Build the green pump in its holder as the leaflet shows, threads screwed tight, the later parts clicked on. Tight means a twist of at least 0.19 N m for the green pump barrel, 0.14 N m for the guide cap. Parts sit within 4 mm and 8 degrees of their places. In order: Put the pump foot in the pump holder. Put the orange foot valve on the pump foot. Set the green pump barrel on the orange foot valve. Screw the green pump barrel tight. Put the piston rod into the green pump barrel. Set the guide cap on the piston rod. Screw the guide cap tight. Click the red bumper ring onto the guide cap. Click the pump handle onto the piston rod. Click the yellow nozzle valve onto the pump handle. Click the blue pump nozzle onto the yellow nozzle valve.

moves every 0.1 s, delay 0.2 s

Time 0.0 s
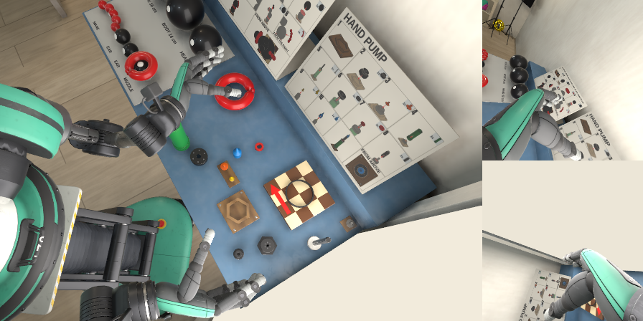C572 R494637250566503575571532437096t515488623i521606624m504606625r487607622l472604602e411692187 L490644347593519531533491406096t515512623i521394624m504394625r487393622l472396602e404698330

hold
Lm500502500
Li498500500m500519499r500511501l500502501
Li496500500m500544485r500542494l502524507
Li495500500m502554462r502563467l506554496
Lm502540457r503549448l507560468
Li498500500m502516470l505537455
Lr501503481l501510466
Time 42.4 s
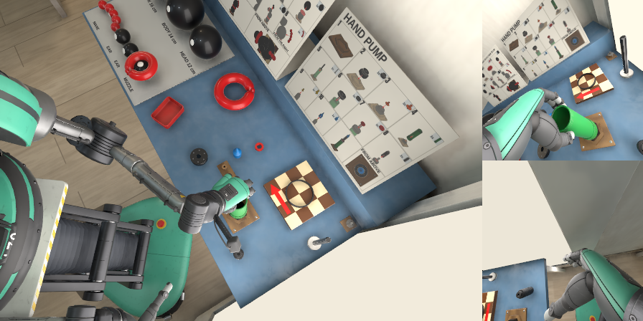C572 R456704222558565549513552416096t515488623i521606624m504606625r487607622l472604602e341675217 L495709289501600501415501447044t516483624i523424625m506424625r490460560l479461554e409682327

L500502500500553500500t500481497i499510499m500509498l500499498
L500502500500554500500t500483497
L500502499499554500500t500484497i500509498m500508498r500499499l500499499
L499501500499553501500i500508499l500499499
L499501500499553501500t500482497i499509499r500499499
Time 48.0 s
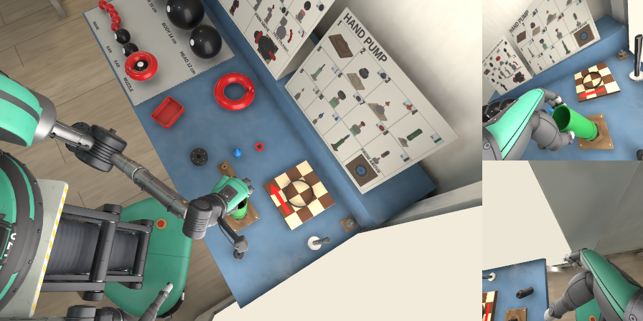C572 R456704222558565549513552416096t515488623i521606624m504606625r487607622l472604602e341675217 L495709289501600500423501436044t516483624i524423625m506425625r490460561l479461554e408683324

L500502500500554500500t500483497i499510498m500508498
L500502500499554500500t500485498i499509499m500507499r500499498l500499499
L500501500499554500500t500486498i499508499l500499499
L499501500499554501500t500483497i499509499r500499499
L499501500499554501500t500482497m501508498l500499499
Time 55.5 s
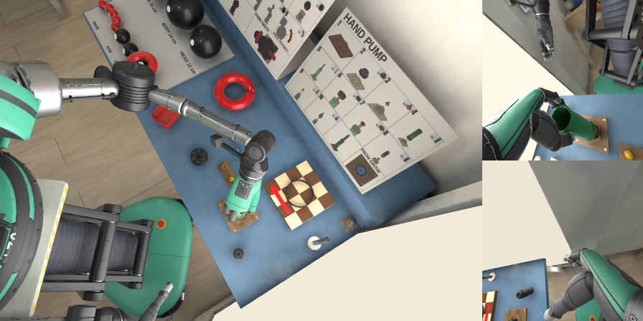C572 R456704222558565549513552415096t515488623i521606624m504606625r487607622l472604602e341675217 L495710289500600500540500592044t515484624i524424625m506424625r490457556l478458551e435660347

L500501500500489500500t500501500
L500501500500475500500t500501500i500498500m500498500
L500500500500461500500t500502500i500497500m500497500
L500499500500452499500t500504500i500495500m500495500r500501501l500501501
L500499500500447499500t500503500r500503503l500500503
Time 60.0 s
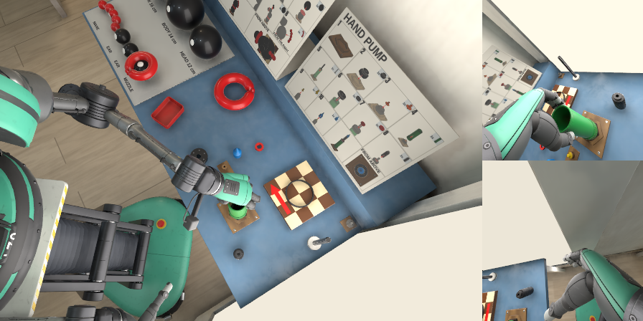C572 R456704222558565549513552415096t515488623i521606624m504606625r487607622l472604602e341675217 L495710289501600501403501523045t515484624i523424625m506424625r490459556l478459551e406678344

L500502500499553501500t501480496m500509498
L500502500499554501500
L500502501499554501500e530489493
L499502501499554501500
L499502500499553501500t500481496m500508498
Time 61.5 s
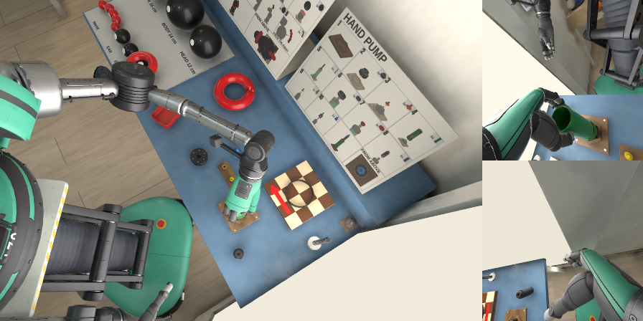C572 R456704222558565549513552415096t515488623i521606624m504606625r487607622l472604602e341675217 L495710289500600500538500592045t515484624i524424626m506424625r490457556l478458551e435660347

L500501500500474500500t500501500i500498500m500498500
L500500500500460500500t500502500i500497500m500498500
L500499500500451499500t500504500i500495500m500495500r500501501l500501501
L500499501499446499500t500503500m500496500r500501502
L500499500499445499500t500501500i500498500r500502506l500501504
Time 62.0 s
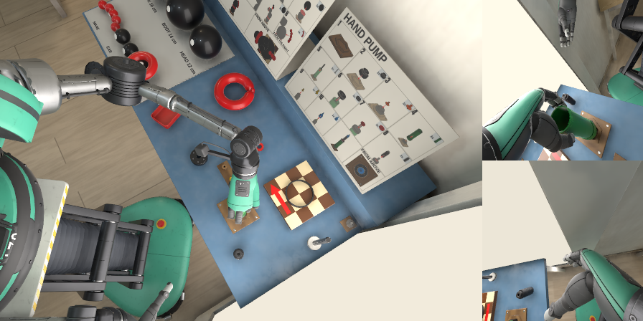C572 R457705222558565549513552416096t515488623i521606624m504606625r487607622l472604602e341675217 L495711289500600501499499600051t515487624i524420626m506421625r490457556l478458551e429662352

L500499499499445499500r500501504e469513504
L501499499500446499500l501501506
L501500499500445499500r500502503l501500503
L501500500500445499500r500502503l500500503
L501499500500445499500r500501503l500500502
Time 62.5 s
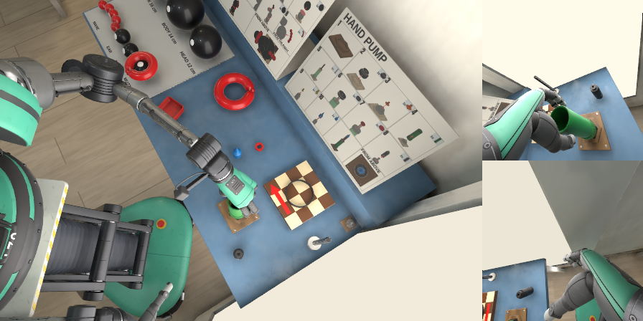C572 R456704222558565549513552415096t515488623i521606624m504606625r487607622l472604602e341675217 L495710289500600500412500548056t514489624i524417626m506418625r490460562l478460557e410670355

L501499500501445499500
L501499500501445500500r500499501
L500500500501445500500r500499501l501501501
L499499500501445500500r500499501e518506450
L499499499501445500500r500500501e525499453
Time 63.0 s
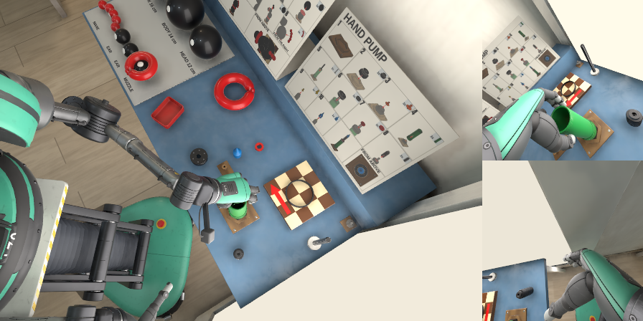C572 R456704222558565549513552415096t515488623i521606624m504606625r487607622l472604602e341675217 L495711289501600498411500455056t514489624i524417626m506418625r490460565l478461559e407682330

L500499500501445501500
L501499500501447501500e519492441
L500498499501455501500e509490437
L499499498501466501500e502488441
L498500498501481501500
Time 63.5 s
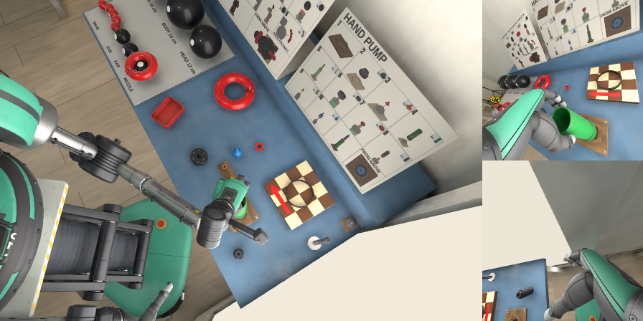C572 R457704222558566549512552415096t515488623i521606624m504606625r487607622l472604602e341675217 L496711290502600499482500402056t514489624i524417626m506418625r490460566l479461560e416680303

L498500499
hold
hold
L500500500500499500500t501497500i500502500m500503500e500499495
L500500499500498500500t501495500i500505500m500505500e500498494
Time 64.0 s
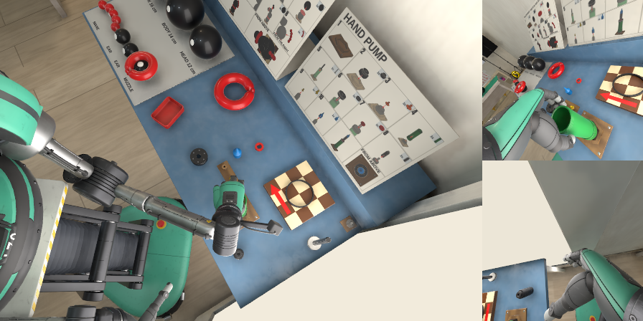C572 R456705222558565549513552415096t515488623i521606624m504606625r487607622l472604602e341675217 L495711290501600500498500400056t514489624i524417626m506418625r490460566l479461560e416678295

L500500499500498500500t500495500m500505500e500499495
Lt500495500i500505500m500505500
Lt500499500i499501500m500501500
L500499500500502500500t501488499i499506499m500505499r500499499l500500499
L500499500500513500500t502476495i499511498m500510497r500500497l500500497e498506519
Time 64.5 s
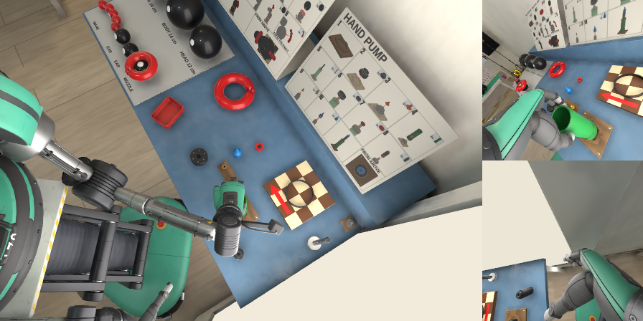C572 R456705222558565549513552415096t515488623i521606624m504606625r487607622l472604602e341675217 L495711290501600500501500400047t515486625i524422626m506423626r490460566l479461560e416678293

L501500500500526500500t503468492i499516497m500515496l501500497e497511542
L500501501500539500500t502470492m500514496r500500497e495512559
L500501501500548501500i498517497m500515496r500500497l501499497
L499502501500553501500t501474494i498516497m500514496e483506557
L500502499500555500500t501477495i499514498m500512497r500500497l500500498e479503552
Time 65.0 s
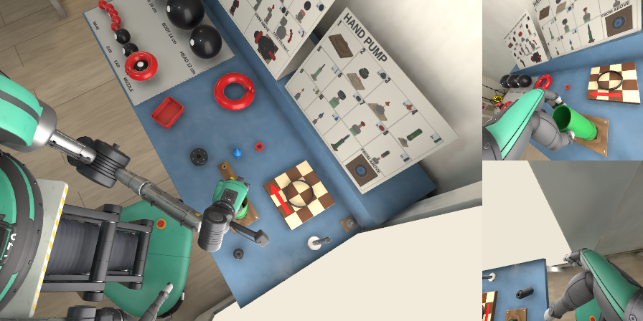C572 R456705222558565549513552416096t515488623i521606624m504606625r487607622l472604602e341675217 L495711290501600500452501412044t516483624i524423626m506424625r491460562l479461556e413682312

L500502499500555500500t500480496i499511498m500510497r500500497l500500498
L500502499500555500500t500483497i499510498m500508498l500500498
L500502500500554500500t500486498i499508499m500507499r499499498l500499498
L500502500499554500500t500486498
L499502500499555500500t500484497l500499499
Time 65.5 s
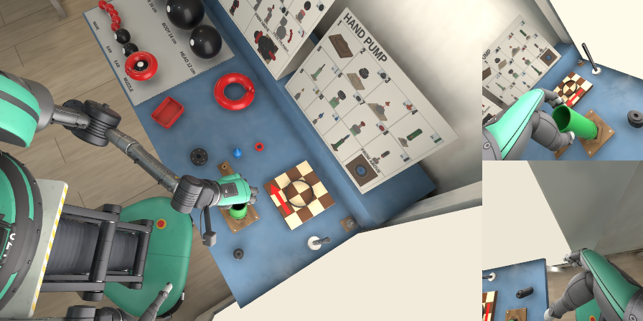C572 R456704222558565549513552416096t515488623i521606624m504606625r487607622l472604602e341675217 L495711289501600501402501480044t515484624i524424625m506424625r491460558l479460553e407681334

L499502500499555500500t500483497i499509499m499508498r500499499l500499499
L499502500500554501500t501482497
L500502500500554501500t501481497i499510499m500509498r500498499l500499499
L500502501499554501500t501480496i499510498
L500502501499554501500
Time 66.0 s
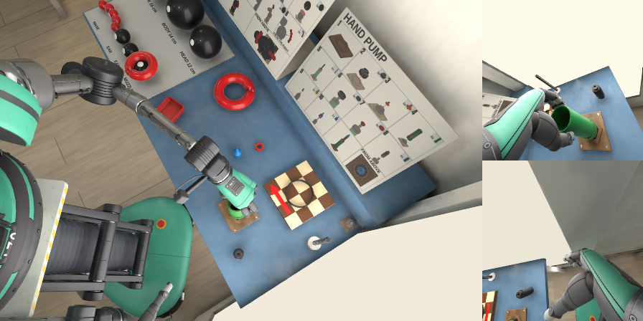C572 R456704222558565549513552415096t515488623i521606624m504606625r487607622l472604602e341675217 L495710288501600502427499569044t515484624i524423626m506424625r490459556l478459551e412669356

L499502500499549501500
L499502499499543501500
L499501500500535501500
L499501500500529501500
L499502500500523501500t497479496i499512499m500509498
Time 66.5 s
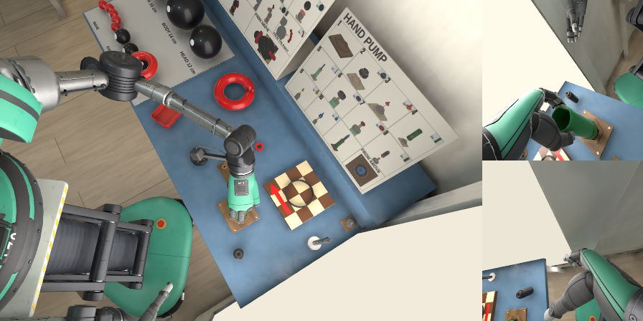C572 R456705222558565549513552415096t515488623i521606624m504606625r487607622l472604602e341675217 L495711289501600500508500600044t518484624i524423625m506425625r490457556l478458551e429661353

L499502500500518501500
L499501500500511500500t494479496
Lt493480496i500511498
hold
Lt492482496i500510498m501507498
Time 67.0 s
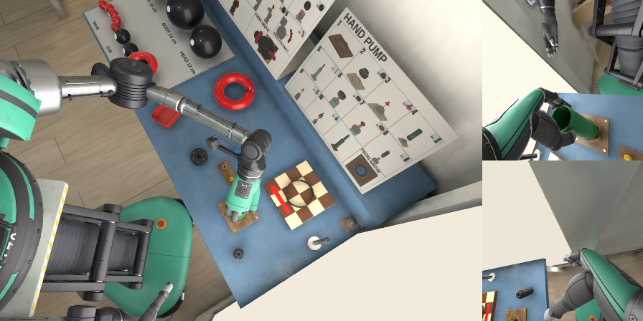C572 R456705222558565549513552415096t515488623i521606624m504606625r487607622l472604602e341675217 L495711288501600500532500595044t519484624i523423626m505426625r490457556l478458551e434659349

L499502500501502501500m501506498
L499502500501506501500t492482496
L500501500500509500500t492480496m501507498
L500501500500510500500t493478495i500511498m501508498
L499501500500510500500t493477495i500512498m500509498
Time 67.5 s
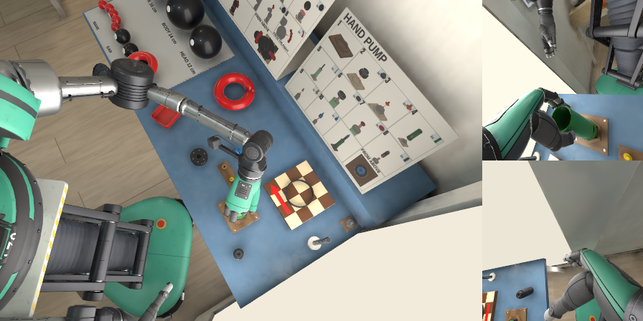C572 R456704222558565549513552415096t515488623i521606624m504606625r487607622l472604602e341675217 L495711288501600500538500593044t518484624i523423625m506425625r490457556l478458551e435659348

L499501500500508500500t492477495
hold
Lt491479495
hold
Lt490480495i500511498m502508498
L500501500500505501500
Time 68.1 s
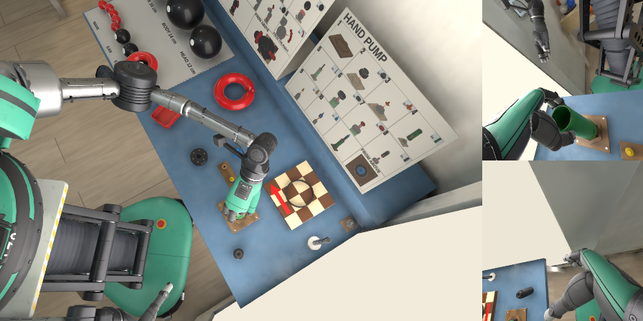C572 R456704222558565549513552415096t515488623i521606624m504606625r487607622l472604602e341675217 L495711289501600500545500589043t518483624i524423625m505426625r490457556l478458551e436659346

L500501500500509501500t489480496
L499501500501512500500
L499501500501511500500t489481496i499511499
L499501500500508500500
Lm502506499
Lt498484497i499509499m501504499
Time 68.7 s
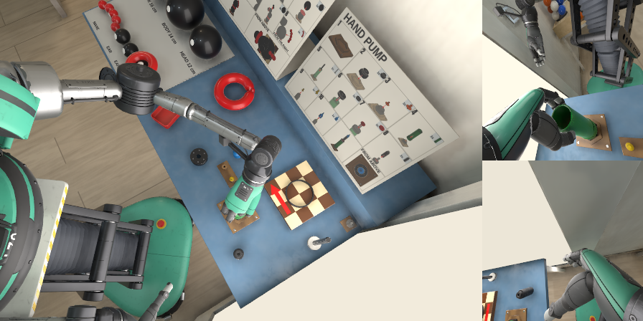C572 R456705222558565549513552415096t515488623i521606624m504606625r487607622l472604602e341675217 L495711288501600500556500583042t512483624i525423625m506427625r490457556l478458551e439658343

Lt498487498i499508499m501503500
Lt499491498i499506499m501502499
L499501501501502500500t499497500i500502500m500501500
Lt499500500i500499500m500499500
L500500501t499501500i500499500
L500500500500498500500t499501500i500498500m500498500
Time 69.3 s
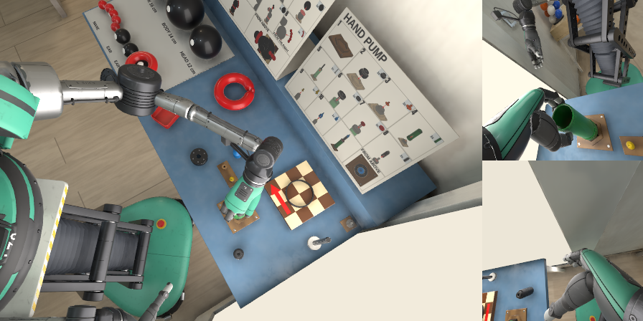C572 R456705222558565549513552415096t515488623i521606624m504606625r487607622l472604602e341675217 L495711288500600500558500581044t512484624i525423626m506427625r490457556l478458551e439657343

L500500500500486500500t500502500i500498500m500497500
L500500500500473500500t500505500i500495500m500493500r500501501l500501501
L500500501500459500500t502505500i499496500m500493500r500503503
L500500501500449499500t502503500r500502506l501502505
L500500501500444499500t502500500i499500500r500501504l501501503
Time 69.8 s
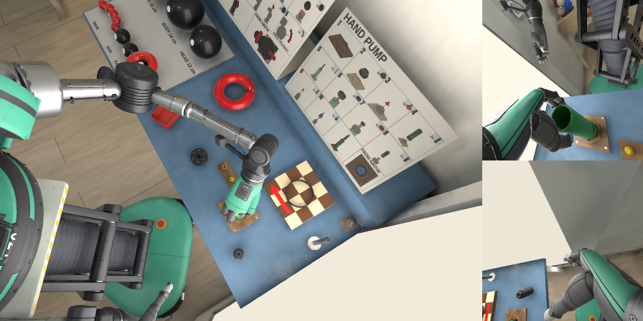C572 R457705222558565549513552416096t515488623i521606624m504606625r487607622l472604602e341675217 L495711288500600501536499593053t512488624i525418626m506420625r490458557l478459551e433660349

L500500500500443499500r500500503l501501505
L500500499500443499500t501500500r500500502l500501504
L500500499499445499500t501500500r500500502l500501504e471513504
L500499499499454499500r500500502
L501499499500464499500r500500502
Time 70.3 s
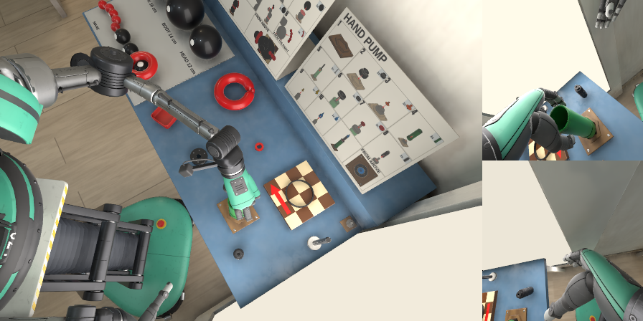C572 R456704222558565549513552415096t515488623i521606624m504606625r487607622l472604602e341675217 L495711289499600501443498582057t514489624i524417626m506417625r490460563l478461558e416664359

L501499500501479499500r500500502
Lr500500502
hold
L500499499500500500500
hold
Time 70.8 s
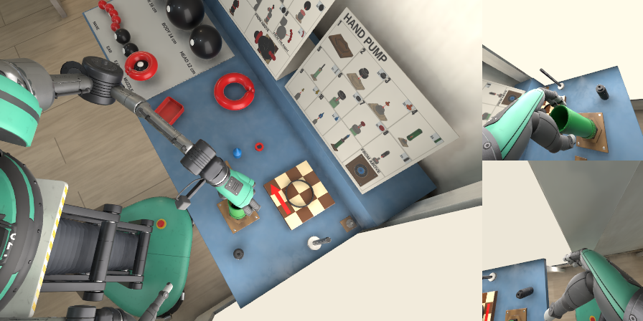C572 R456704222558565549513552415096t515488623i521606624m504606625r487607622l472604602e341675217 L495711289500600501414499550057t515489624i524417626m506417625r490460566l478461559e411669356

L500497500t500497500i500502500m501502501
L500485500t500495500i500505500m501504501
L501471500t500495500m500505500
L505460500498496501500i500501500m500502500
L511457499496492502500t501488498i499506499m500506498r500500498l501499499
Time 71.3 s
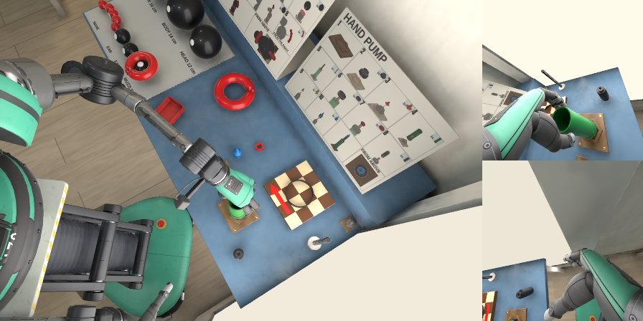C572 R456705222558565549513552415096t515488623i521606624m504606625r487607622l472604602e341675217 L495707288500600500414500550050t515486624i524420626m507420626r490460566l478461559e412668357

L523459496493488503500t500498500i500503500m500502500r500499500l501500500
L535465494492486504500t501490499i500507499m500506499r500499498l500500499
L544474493491485504500t500505501i500498500m500498501r500500501l500500501
L549483491491485503500
L551492490491485502500
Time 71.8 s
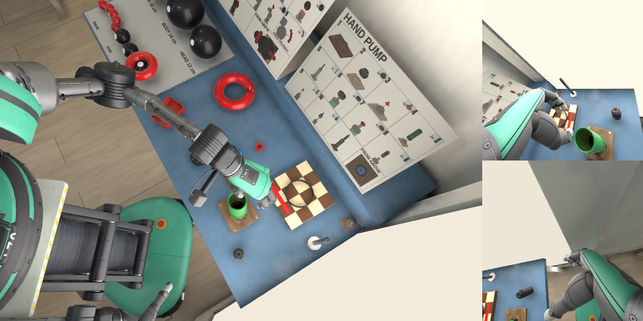C572 R456704222558565549513552415096t515488623i521606624m504606625r487607622l472604602e341675217 L508686286496599488405500532035t516477624i524427625m506426625r490459565l479461559e425666349

L552498489491484501500m500499500
L551505488491484500500
L550511487491484499500
L547518486491484499500
L544523484491485498500
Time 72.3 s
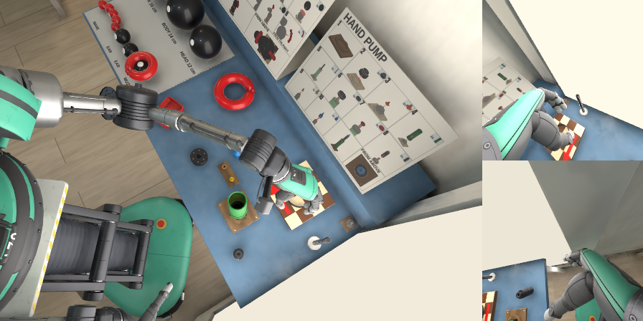C572 R456704222558565549512552415096t515488623i521606624m504606625r487607622l472604602e341675217 L532685281497596472400499507045t515483624i523423625m506423625r490460566l479461560e437664336

L538529482491485497500
L530533482492486497500e510492477
L518529486494489498500e506494486
L509521492496492498500e502498491
L503513495
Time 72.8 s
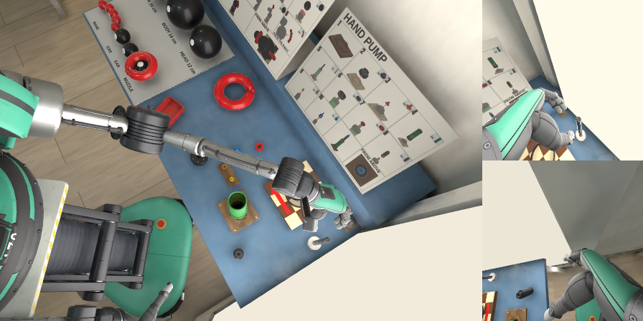C572 R457705222558565549512552415096t515488623i521606624m504606625r487607622l472604602e341675217 L553700271508590457402499481045t515483624i523423625m506423625r490460566l479461560e446659319

L501507498
hold
hold
hold
L502509496500499499500t500497500i500502500m500503500
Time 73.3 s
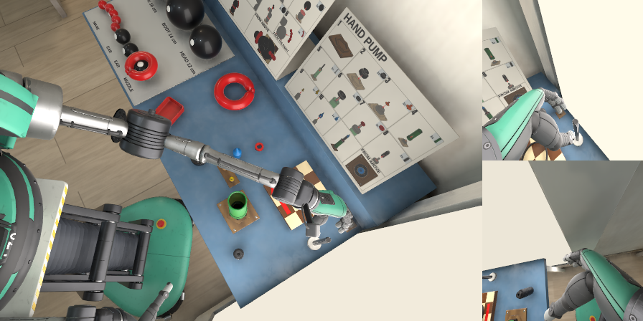C572 R456705222558565549513552415096t515488623i521606624m504606625r487607622l472604602e341675217 L554703270511589456403500477045t515483624i523423625m506423625r490460566l479461560e446659317

L503519491t500494500i500505500m500505500
L503524488m500505500
L503522489t500495500i500504500m500505500
L502518491t500496500i500504500m500505500
L501512494t499496500i500504500m500505500
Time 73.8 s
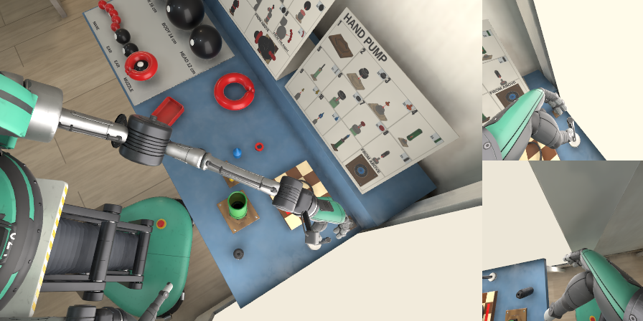C572 R456705222558565549513552415096t515488623i521606624m504606625r487607622l472604602e341675217 L555712266511589456403501477034t516477624i523428625m506429625r490460566l479461560e447657311

L500506497t499496500i500504500m500505500
Lt500496500i500504500m500505500
L500500500t500495500i500504500m500505500
Lt500495500i500504500m500505500
Lt500496500i500504500m500505500
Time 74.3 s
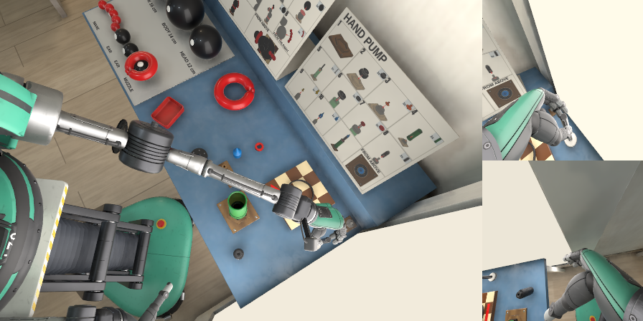C572 R456704222558565549513552415096t515488623i521606624m504606625r487607622l472604602e341675217 L555715264512589456403501476020t515471625i523435625m506437625r490460566l479461560e448656308

Lt500495500i500504500m500505500
Lt500495500i500505500m500505500
Lt500500499i500505500m500501500
Li500505500m500500499
Lt500500499i500505500
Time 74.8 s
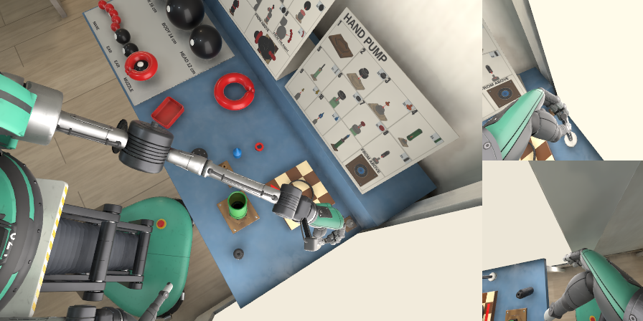C572 R456705222558565549513552415096t515488623i521606624m504606625r487607622l472604602e341675217 L555715264512589456403501476010t515467625i523441625m507442626r490460566l479461560e448656308

L500498500i500505500
L499488501t500499500i500503500
L497476502t501494499i499502499m500503499r500500499l500500499
L492464504501501500500t501490497i499503498m500504498r500500497l500500497
L487455507t501492498l501500497
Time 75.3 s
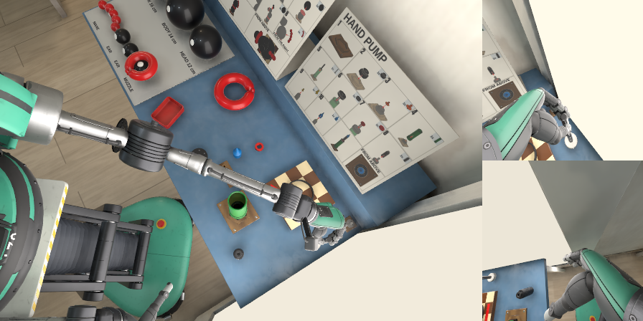C572 R457705222558565549513552416096t515488623i521606624m504606625r487607622l472604602e341675217 L555711265512589456403501476009t515468624i524445626m507442625r490460566l479461560e447658311

L481452510501501501500t501491497i499504498r500500497e493507530
L477452511502501501500t501491497i499505498m499505498r500500497l501499497e494504531
L472454512502501501500t501489497i499506498r500500497
L469457513502500502500t501488497m499506498r500500497l500500498
L466460515t501486495i498507497m500507497r500500497l500500498
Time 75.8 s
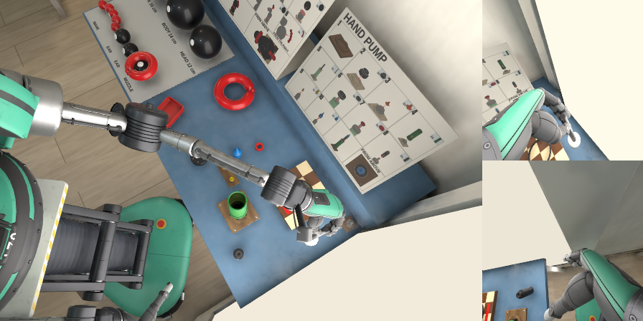C572 R456705222558565549513552416096t515488623i521606624m504606625r487607622l472604602e341675217 L547689269512590458403502477007t515466624i524445625m506442625r490460561l479460555e443661322

L463463516501500501500l500500498
L460466517501500501500i498508498m500508497r500499498l500499498
L458469517502499502500i499507498
L455474518502499502500
L453478519502499502500t502486496r499499499l500499499e485499530
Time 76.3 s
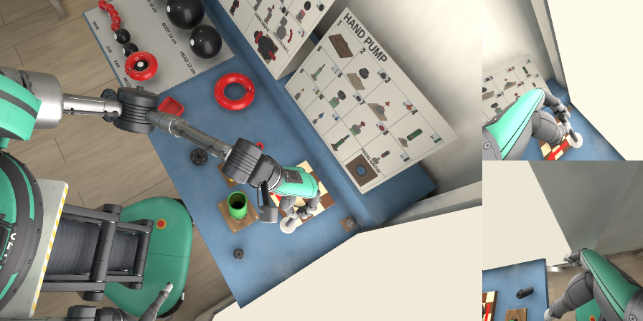C572 R456704222558565549513552416096t515488623i521606624m504606625r487607622l472604602e341675217 L525669278511591461403502476006t515466623i523446626m507442625r491459558l479459552e436665336

L452483519502499502500e482497532
L452488519502498502500e479499528
L456497517501498501500r500499499e476503523
L464505514501498501500e476505519
L478508508e483503512
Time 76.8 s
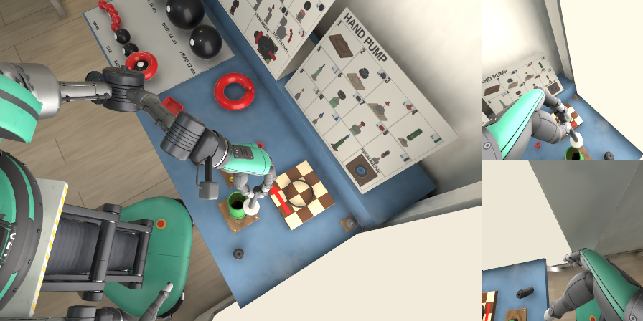C572 R456704222558565549513552416096t515488623i521606624m504606625r487607622l472604602e341675217 L501661287512593465404502472006t515466624i524446625m507443625r490458556l478458551e425665350

L491506504
L498505501
L500504500500500501500
hold
L500501500
